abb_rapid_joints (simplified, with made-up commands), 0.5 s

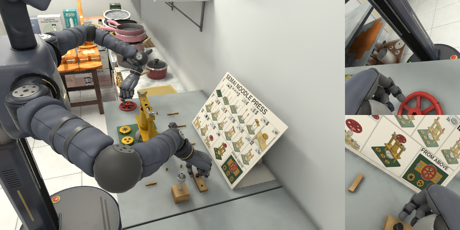R joints 94 61 -120 109 40 -51 83, 545 -306 26, 0 0 -100, 99 -17 0, 14, tips 15 27 124, 15 68 126, 6 43 74, -10 40 66, -22 39 60. L joints 84 59 -103 101 120 -83 -107, 392 257 52, 0 0 -100, 80 61 0, 23, tips 15 -21 124, 15 -73 125, 6 -43 74, -10 -41 66, -21 -39 60. Torso joints 639. Base. Camera 224 -850 726, 29 76 -57, 94 -34 4
T_ROB_R: MoveAbsJ [93.5,60.6,-120.3,109.5,40.4,-51.3,83.1], v10, fine, tool0;
T_ROB_R: g_MoveTo 14.1;
T_ROB_R: Set_thumb [15.1,26.8,124.3];
T_ROB_R: Set_index [15.2,68.3,125.8];
T_ROB_R: Set_middle [6.2,43.5,74.3];
T_ROB_R: Set_ring [-9.8,40.4,65.9];
T_ROB_R: Set_little [-21.6,39.1,59.6];
T_ROB_L: MoveAbsJ [84.3,58.8,-102.5,101.0,120.5,-82.6,-107.2], v10, fine, tool0;
T_ROB_L: g_MoveTo 22.5;
T_ROB_L: Set_thumb [15.1,-20.8,124.2];
T_ROB_L: Set_index [15.3,-73.2,125.3];
T_ROB_L: Set_middle [6.3,-43.5,73.9];
T_ROB_L: Set_ring [-9.6,-40.5,65.6];
T_ROB_L: Set_little [-21.5,-39.3,59.7];
Set_torso [639.5];
Set_base [0.0,0.0,0.0];

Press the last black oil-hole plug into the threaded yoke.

T_ROB_R: g_MoveTo 4.4;
T_ROB_R: Set_thumb [15.2,34.3,124.4];
T_ROB_R: Set_index [15.3,61.6,125.9];
T_ROB_R: Set_middle [6.1,43.1,74.7];
T_ROB_R: Set_ring [-9.9,39.9,65.9];
T_ROB_R: Set_little [-21.6,39.1,59.5];
T_ROB_L: g_MoveTo 22.7;
T_ROB_L: Set_thumb [15.2,-20.6,124.3];
T_ROB_L: Set_index [15.3,-73.1,125.3];
T_ROB_L: Set_middle [6.3,-43.6,74.1];
T_ROB_L: Set_ring [-9.6,-40.5,65.2];
T_ROB_L: Set_little [-21.3,-39.4,58.9];
Set_base [-0.1,0.0,0.0];
